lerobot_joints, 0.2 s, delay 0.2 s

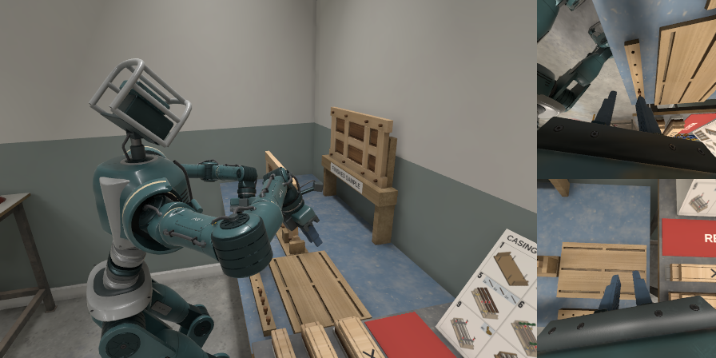R joints 132 74 -122 131 76 -79 57, 423 -314 250, 47 -12 -87, -2 -99 12, 22. L joints 72 26 -75 112 95 -76 132, 331 -36 164, -25 -46 -85, 78 -61 10, 35. Torso joints 335. Base. Camera -16 -929 692, 42 85 -33, 89 -45 -3
{"right_j1.pos": 132.1, "right_j2.pos": 73.7, "right_j3.pos": -122.4, "right_j4.pos": 131.3, "right_j5.pos": 76.3, "right_j6.pos": -78.9, "right_j7.pos": 56.6, "right_grip.pos": 20, "left_j1.pos": 71.6, "left_j2.pos": 26.2, "left_j3.pos": -75.2, "left_j4.pos": 111.8, "left_j5.pos": 95.4, "left_j6.pos": -76.4, "left_j7.pos": 132.2, "left_grip.pos": 32, "t1.pos": 334.6, "forward.pos": 0.0, "left.pos": 0.0, "turn_left.pos": 0.0}

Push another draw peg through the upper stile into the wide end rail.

{"right_j1.pos": 137.7, "right_j2.pos": 85.0, "right_j3.pos": -117.3, "right_j4.pos": 124.2, "right_j5.pos": 83.8, "right_j6.pos": -89.0, "right_j7.pos": 33.7, "right_grip.pos": 20, "left_j1.pos": 64.6, "left_j2.pos": 10.7, "left_j3.pos": -76.6, "left_j4.pos": 97.0, "left_j5.pos": 95.5, "left_j6.pos": -69.7, "left_j7.pos": 130.3, "left_grip.pos": 32, "t1.pos": 334.7, "forward.pos": 0.1, "left.pos": 0.1, "turn_left.pos": 0.0}
